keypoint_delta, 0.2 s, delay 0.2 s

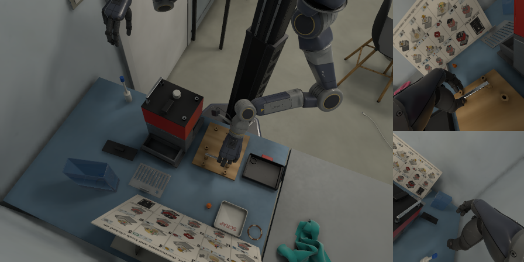R -240 647 726, -10 97 -24, -38 -26 -89, 70, tips 15 4 124, 24 89 125, 7 89 125, -10 40 66, -21 39 59. L 147 983 414, 0 100 0, 38 0 93, 18, tips 14 -30 124, 23 -63 125, 7 -63 125, -10 -40 66, -21 -39 59. Base. Camera 1068, 3 88 48, 100 -4 0

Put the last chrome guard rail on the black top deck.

R499500500502502504499499496t500500500i500500500r500500500l500500500 L477526511498500494501500502t500499500i500500500m500500500r500500500l500500500 B500500500
